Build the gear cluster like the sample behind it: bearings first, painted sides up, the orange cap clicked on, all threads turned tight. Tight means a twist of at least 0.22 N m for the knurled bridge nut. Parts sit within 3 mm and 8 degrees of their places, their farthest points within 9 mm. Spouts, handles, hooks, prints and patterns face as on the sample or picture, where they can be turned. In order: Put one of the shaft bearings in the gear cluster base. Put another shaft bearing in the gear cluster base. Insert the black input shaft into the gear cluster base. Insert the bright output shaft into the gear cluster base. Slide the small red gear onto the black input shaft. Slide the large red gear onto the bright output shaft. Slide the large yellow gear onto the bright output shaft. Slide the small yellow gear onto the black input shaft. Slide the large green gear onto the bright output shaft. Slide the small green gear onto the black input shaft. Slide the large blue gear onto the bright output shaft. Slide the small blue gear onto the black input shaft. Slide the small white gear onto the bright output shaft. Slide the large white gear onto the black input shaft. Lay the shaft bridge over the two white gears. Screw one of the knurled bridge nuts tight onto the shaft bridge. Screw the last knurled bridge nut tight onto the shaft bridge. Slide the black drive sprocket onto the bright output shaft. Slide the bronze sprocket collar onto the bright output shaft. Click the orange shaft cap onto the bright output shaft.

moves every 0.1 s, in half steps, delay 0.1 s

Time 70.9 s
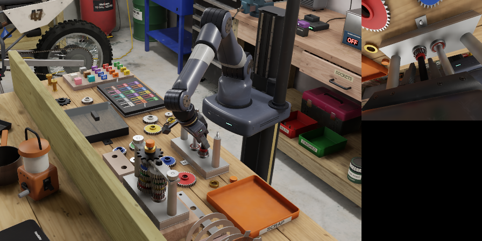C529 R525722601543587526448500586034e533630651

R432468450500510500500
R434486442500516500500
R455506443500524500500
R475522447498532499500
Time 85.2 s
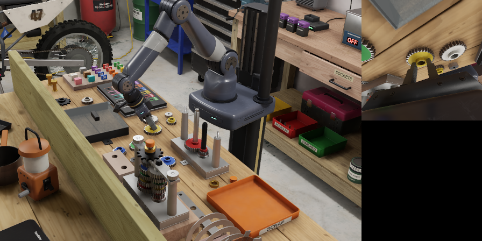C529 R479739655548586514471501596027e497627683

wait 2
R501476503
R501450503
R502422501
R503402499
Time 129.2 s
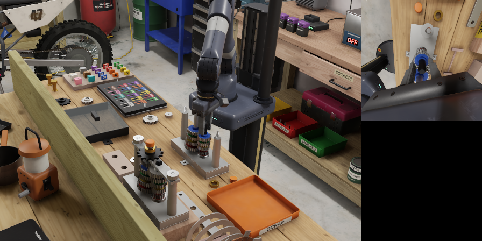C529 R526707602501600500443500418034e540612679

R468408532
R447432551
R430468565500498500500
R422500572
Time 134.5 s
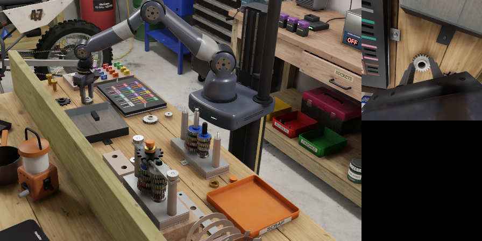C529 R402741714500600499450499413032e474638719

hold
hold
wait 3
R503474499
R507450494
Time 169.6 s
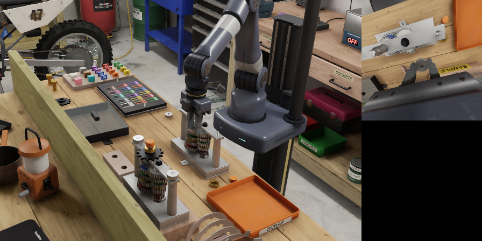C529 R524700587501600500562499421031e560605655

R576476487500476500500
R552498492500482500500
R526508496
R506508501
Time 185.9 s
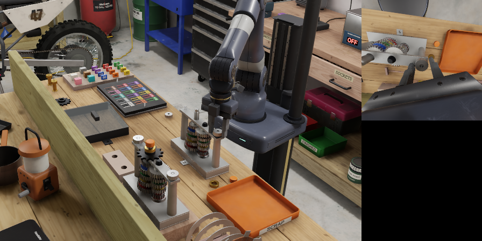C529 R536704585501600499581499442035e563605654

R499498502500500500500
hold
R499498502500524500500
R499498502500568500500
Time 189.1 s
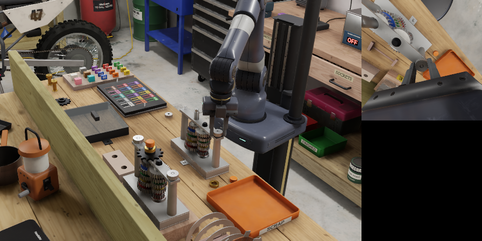C529 R536704585501600500599499485031e563605654

hold
hold
R499496502500500500510
R499496502500500500508
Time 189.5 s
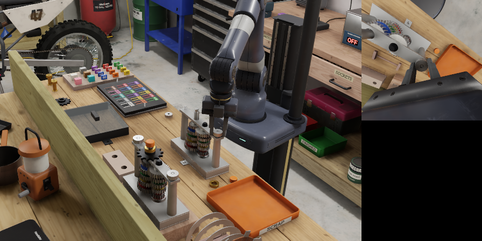C529 R536704585501600500599499483033e563605654

hold
hold
R499500502501492498500
R499500502500452500500
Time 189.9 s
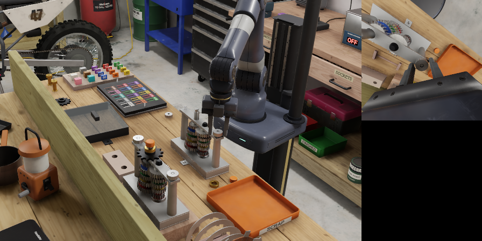C529 R536704585501600500599499490039e563605654

R499500502498412499500
R501498503498392499500
R501498503500390500500
R499500502500388500500
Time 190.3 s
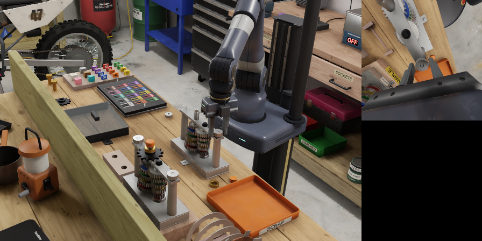C529 R536704585501600500583499555039e563605654

R499500502500390500500
R499498502498390499500
R501498503498390499500
R499500502500390500500
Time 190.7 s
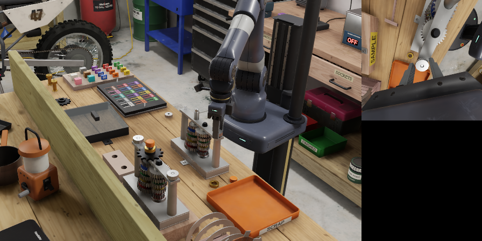C529 R536704585501600500516500599039e563605654

R499500502500388500500
R499498502498390499500
R499498502498388499500
R499500502500390500500
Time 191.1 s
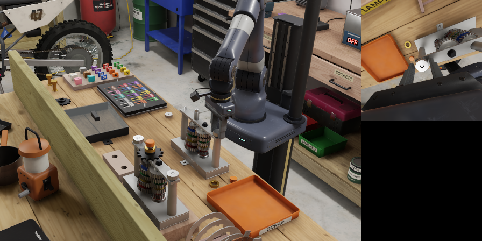C529 R536704585501600499437501578039e563605654

R499500502500388500500
R501498503500390500500
R501498503498388499500
R499498502498390499500
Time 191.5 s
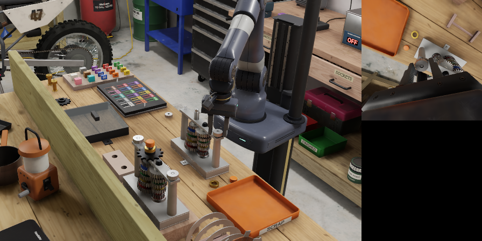C529 R536704585502600500400502495039e563605654

R499500502500388500500
R499500502499390502500
R499500502498390499500
R499498502498388499500
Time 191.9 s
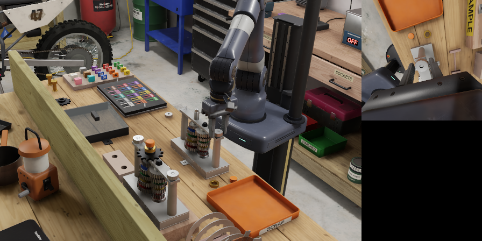C529 R536704585501600500428501430039e563605654

R499498502500388500500
R499498502500390500500
R499500502498390499500
R499500502498388499500
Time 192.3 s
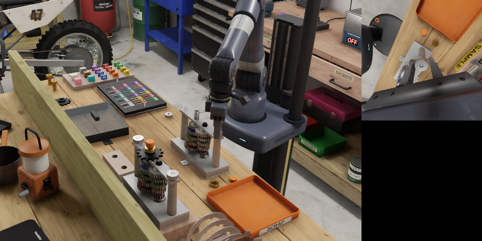C529 R536704585502600500514500401039e563605654

R501498503497388501500
R501498503499388502500
R499498502500398500500
R499500502500436500500
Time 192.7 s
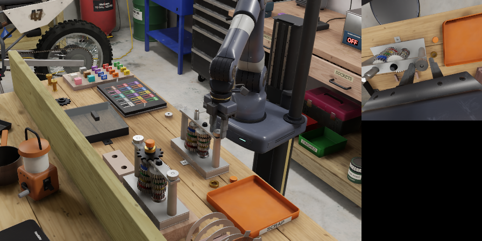C529 R536704585501600500575499434039e563605654

R499500502500478500500
hold
R499498502498500499461
hold
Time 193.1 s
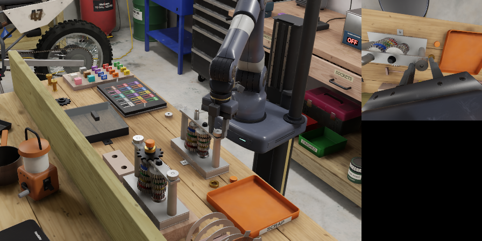C529 R536704585501600500582499442037e563605654

R499498502500500500500
R499500502
R499500502500508500500
R499500502502546501500
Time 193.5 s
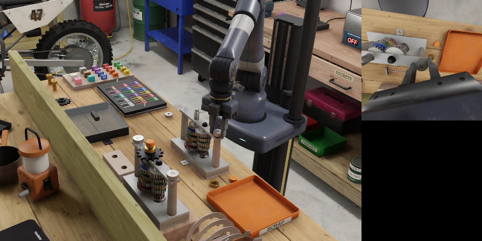C529 R536704585501600499578499437031e563605654

R499500502502586501500
R499500502502606501500
R499500502502610501500
R499500502503612499500
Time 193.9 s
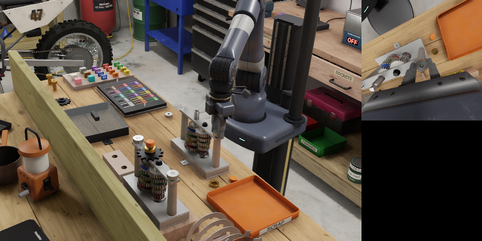C529 R536704585501600499511499401031e563605654

R499500502503610499500
R499500502503610499500
R500498500503610499500
R500498500503612499500
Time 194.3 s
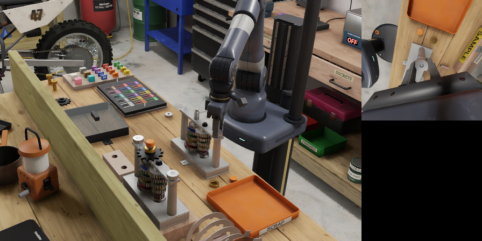C529 R536704585501600499443500418031e563605654

R500498500503610499500
R500498500503610499500
R500498500501610498500
R500498500501612498500
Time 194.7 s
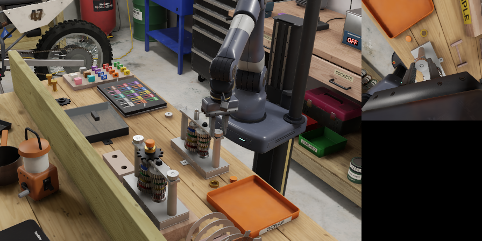C529 R536704586500600499400500496031e564605654

R500498500501612498500
R498498499501612498500
R498498499501610498500
R498498499501610498500
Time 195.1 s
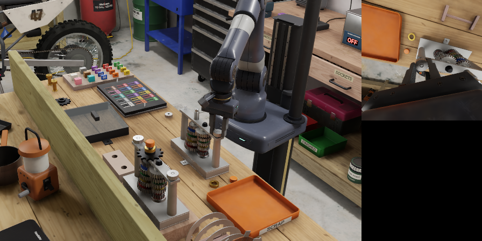C529 R536704586501600500423501563031e563605654

R498498499500612500500
R498498499500610500500
R497498501500612500500
R497498501500612500500
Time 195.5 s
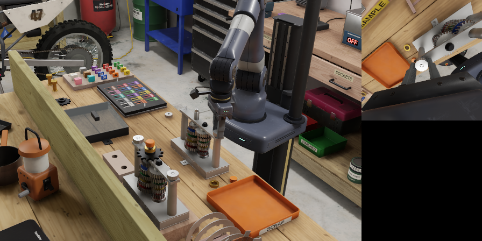C529 R536704585501600500495500600031e563605654

R497498501500610500500
R497498501500610500500
R497498501500610500500
R497498501502612501500
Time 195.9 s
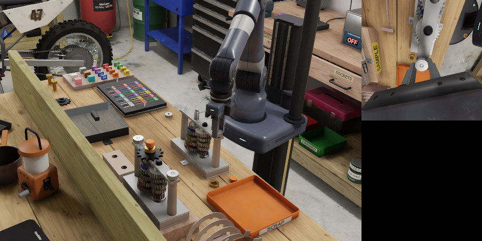C529 R536704585501600499570500571031e563605654

R497498501502602501500
R497498501502564501500
R499498502500524500500
hold
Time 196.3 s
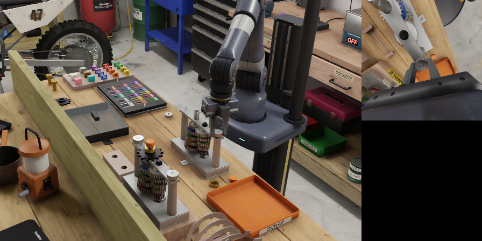C529 R536704585501600499596499529031e563605654

hold
R499498502501542498500
R499498502501578498500
R499498502501558498500
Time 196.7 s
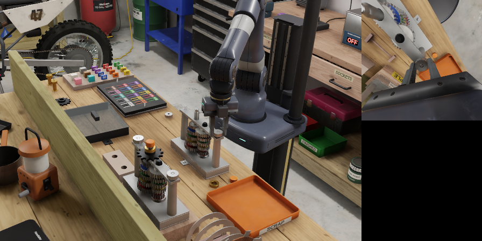C529 R536704585501600499600499501031e563605654

hold
R499496502501504498500
hold
hold
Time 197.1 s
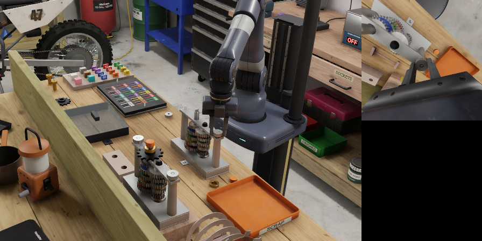C529 R536704585501600499600499491031e563605654

R499496502501500498510
R499496502501500498508
hold
hold
R499500502500492500500
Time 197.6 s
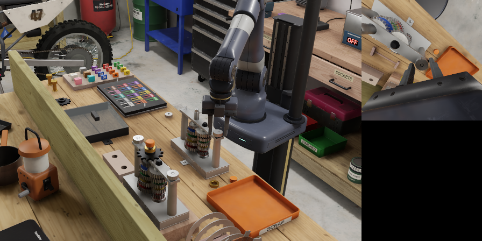C529 R536704585501600500600499491039e563605654

R499500502500456500500
R501500503500418500500
R501500503500398500500
R499500502498394499500
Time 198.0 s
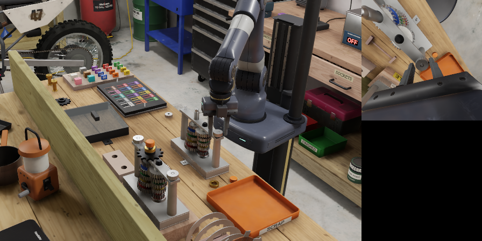C529 R536704585501600500595499531039e563605654

R499500502498394499500
R499498502500394500500
R499498502500394500500
R499498502498394499500
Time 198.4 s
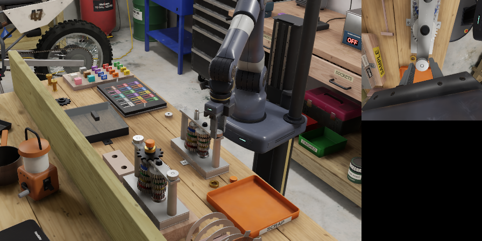C529 R536704585501600500545499589039e563605654

R501500503498394499500
R501500503500394500500
R499498502500396500500
R499498502498402499500
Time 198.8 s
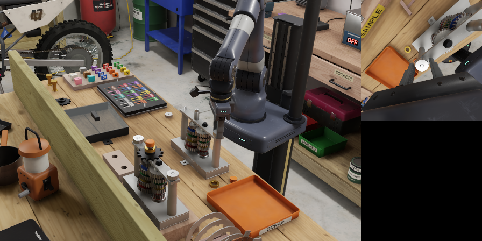C529 R536704585501600500458500591039e563605654

R499498502498440499500
R499500502500478500500
hold
R499500502500500500461
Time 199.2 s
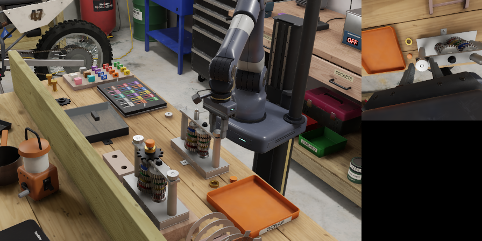C529 R536704585501600500435501576039e563605654

R499498502500502500500
hold
hold
R501498503500508500500
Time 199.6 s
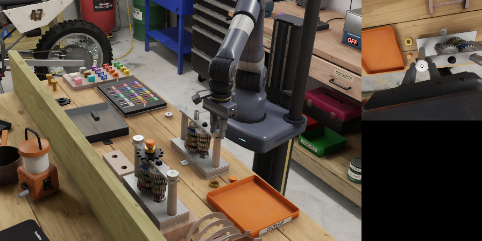C529 R536704585501600500436501576031e563605654

R501498503500544500500
R501498503500582500500
R501498503500600500500
R501498503502604501500
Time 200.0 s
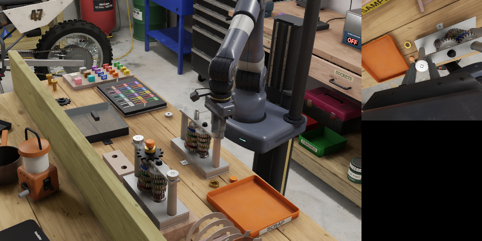C529 R536704585501600499472501596031e563605654

R501498503502606501500
R500498500502596501500
R500498500500564500500
R500498500500528500500
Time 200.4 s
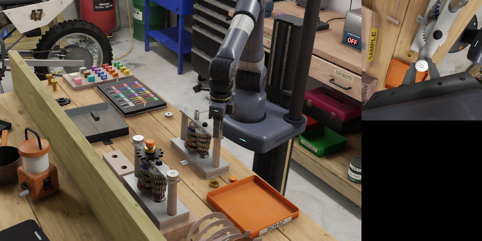C529 R536704585501600500539500592032e563605654

hold
hold
R500498500500548500500
R500498500500586500500
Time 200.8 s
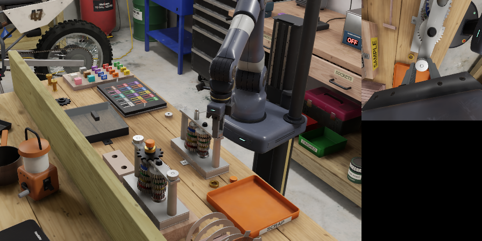C529 R536704585501600500548500588032e563605654

R500498500500564500500
R499498502500524500500
hold
hold
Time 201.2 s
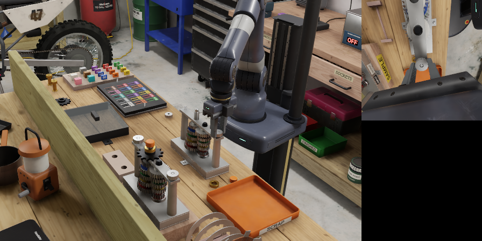C529 R536704585501600500575499567031e563605654

R499498502500506500510
R499498502500506500509
hold
R499500502
